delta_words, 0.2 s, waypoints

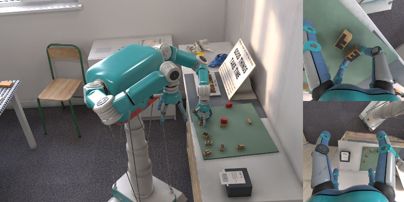R 26 850 1085, 0 100 1, 63 0 78, 126, tips 0 -73 123, 72 0 123, 0 72 123, -72 0 123. L 233 1257 1544, 0 100 5, -100 0 6, 36, tips 0 25 123, 96 0 108, 0 -25 123, -93 0 111. Base. Camera 1288, -4 58 81, 100 8 0

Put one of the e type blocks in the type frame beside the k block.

R right 0 L right 1 close 16t500498499i499500501m500505500r497500497
